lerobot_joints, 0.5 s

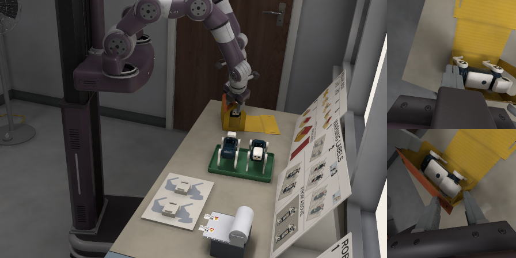R joints -2 40 31 80 53 40 87, 492 -63 919, 2 52 -86, 76 -56 -32, 45. L joints -13 48 12 88 -3 25 16, 520 93 911, 11 0 -99, 1 -100 0, 1. Torso joints 768. Base. Camera 346 -1619 1636, -1 88 -47, 100 4 5
{"right_j1.pos": -1.5, "right_j2.pos": 40.2, "right_j3.pos": 30.8, "right_j4.pos": 80.2, "right_j5.pos": 53.5, "right_j6.pos": 39.8, "right_j7.pos": 86.8, "right_grip.pos": 48, "left_j1.pos": -12.6, "left_j2.pos": 47.9, "left_j3.pos": 12.1, "left_j4.pos": 88.4, "left_j5.pos": -3.5, "left_j6.pos": 25.5, "left_j7.pos": 16.4, "left_grip.pos": 1, "t1.pos": 767.9, "forward.pos": 0.0, "left.pos": 0.0, "turn_left.pos": 0.0}

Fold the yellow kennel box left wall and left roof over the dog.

{"right_j1.pos": -1.5, "right_j2.pos": 41.2, "right_j3.pos": 30.5, "right_j4.pos": 79.3, "right_j5.pos": 53.4, "right_j6.pos": 39.9, "right_j7.pos": 86.9, "right_grip.pos": 48, "left_j1.pos": -12.5, "left_j2.pos": 48.0, "left_j3.pos": 12.1, "left_j4.pos": 88.4, "left_j5.pos": -2.9, "left_j6.pos": 25.4, "left_j7.pos": 15.5, "left_grip.pos": 0, "t1.pos": 767.8, "forward.pos": 0.0, "left.pos": 0.0, "turn_left.pos": 0.0}
